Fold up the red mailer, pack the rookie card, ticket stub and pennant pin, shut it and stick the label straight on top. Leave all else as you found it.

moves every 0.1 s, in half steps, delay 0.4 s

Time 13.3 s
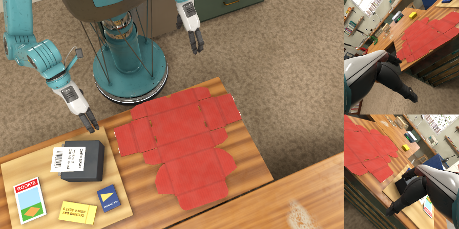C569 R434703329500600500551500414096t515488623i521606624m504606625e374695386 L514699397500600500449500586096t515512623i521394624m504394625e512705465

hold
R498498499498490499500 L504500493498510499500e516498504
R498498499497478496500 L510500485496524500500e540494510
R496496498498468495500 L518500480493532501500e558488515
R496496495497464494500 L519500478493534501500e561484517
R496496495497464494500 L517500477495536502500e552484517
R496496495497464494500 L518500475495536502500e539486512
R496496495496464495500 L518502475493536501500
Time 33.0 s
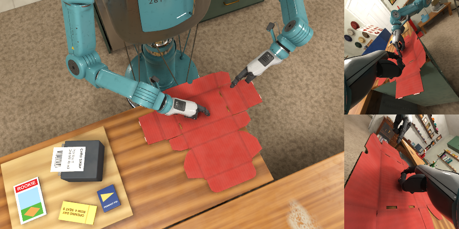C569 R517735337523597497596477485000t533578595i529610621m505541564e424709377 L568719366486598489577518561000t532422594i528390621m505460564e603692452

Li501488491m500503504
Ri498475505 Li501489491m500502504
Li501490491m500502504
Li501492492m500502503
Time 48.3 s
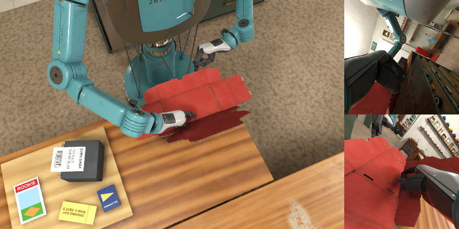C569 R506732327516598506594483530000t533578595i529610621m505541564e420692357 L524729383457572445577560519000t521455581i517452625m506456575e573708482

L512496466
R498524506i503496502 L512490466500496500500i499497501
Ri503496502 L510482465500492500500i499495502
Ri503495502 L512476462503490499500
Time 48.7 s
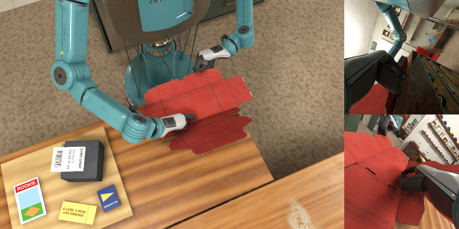C569 R506735326519598506593480531000t533578595i527614619m505541563e421693358 L524730377457572445577561519000t521456580i518455624m506456573e573711474

Ri504494503 L512474460509492499500i499494502m501501502
Ri504491504 L511476457514494497500m501501502
Ri504490505 L513478452517494495500i499494502m501501502
Ri505490504 L516484450518496496500i498492503m500501501
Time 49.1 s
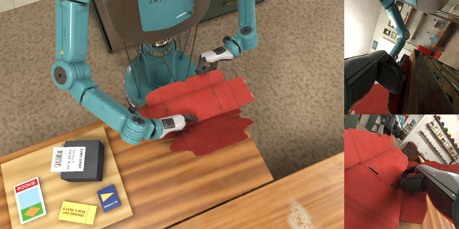C569 R506735326521598507593478530000t533578595i525616619m505541563e421693358 L526725371459572444577560522000t521456580i518454624m506456573e574711470

Ri505489504 L515494452518496496500e505500438
L514502456518496496500i498492502m499500499
Ri506488504 L512506462516496497500
Ri506487505 L511510470513496498500
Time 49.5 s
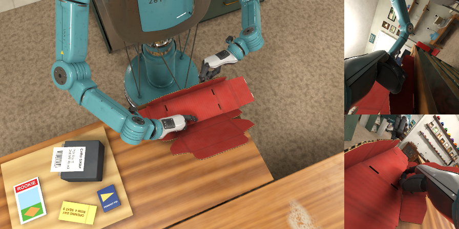C569 R506735326521598507593478530000t533578595i525615619m505541563e421693358 L529721364463579452578555531000t521456580i518455624m507457575e578711460

Ri506486505 L509512476510498502500i499494502
Ri506485505m500499501 L509504486508498503500
L510488502509496505500
Ri507485504 L513472522512494509500i499495501
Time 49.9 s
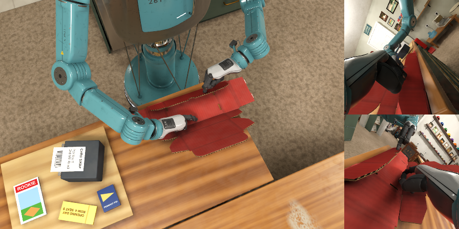C569 R507735326521598507593478529000t533578595i527614620m505541563e421693358 L531722357465585461578550539000t521456580i517452625m506457574e578710450

L518460538514494516500
R494524511496496511500i505484505m500501500 L536458547512496515500i499499500
Ri505483505 L561460543505496510500
R495524509i504483505 L581468523500498506500i500501500
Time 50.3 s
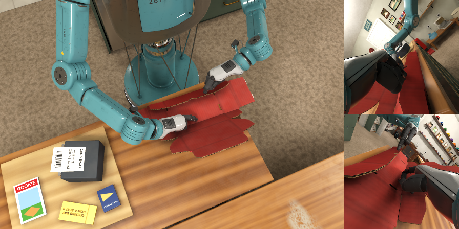C569 R507735326521597507593478529000t533578595i529613620m505540564e421694358 L532720358461586466575550543000t521456580i517448626m506457574e580710450

Rm501500499 L590480492498500506500
Ri503482505 L590494462498500506500i500501500
Ri502482505 L585506441i500501500
L574512435499498504500
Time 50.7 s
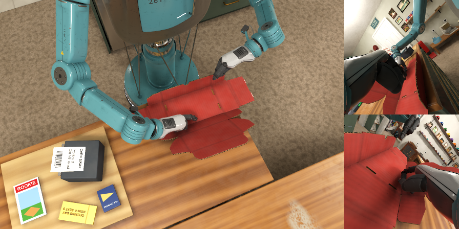C569 R507735326521598506593478529000t533578595i530612620m505541564e421694358 L544711367456584469569554548000t521456580i517451625m506457574e587706458

L560514439497498503500
Ri501482505 L542510455
Ri501481505m499500500 L519506477
L505502493500500500500
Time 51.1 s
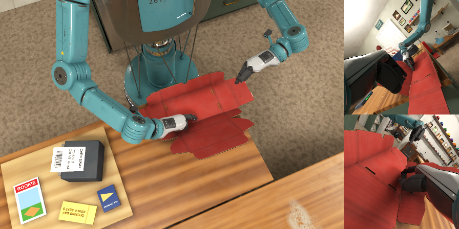C569 R507735326521597506593478529000t533578595i530611621m506540563e421694358 L561711357453582467567558547000t521456580i517452625m506457574e591703449

Ri501481505m499500501
Ri501481505
L501506496
Ri500481505 L507524475499502502500
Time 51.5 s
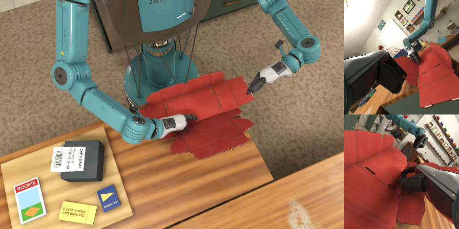C569 R507735326521597506593478529000t533578595i530611621m505540563e421694358 L567713351452581466566559546000t521456580i517452625m506457574e592701443

Ri500480505m501500500 L509544450499506504500
L501558439496508505500
L486564444496508505500
L470560459496508505500
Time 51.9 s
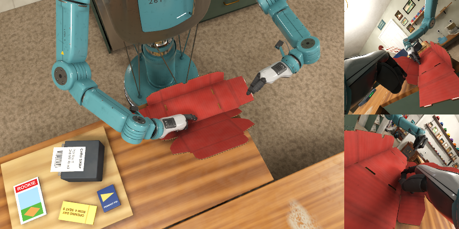C569 R507735326521597506593478529000t533578595i529611621m505540564e421694358 L568716348450580466566560545000t521456580i517452625m506457574e591701441

Ri500480505 L462548476497508503500
L462520495499504502500
L462496510i500498501
L463480519503496497500i499493502
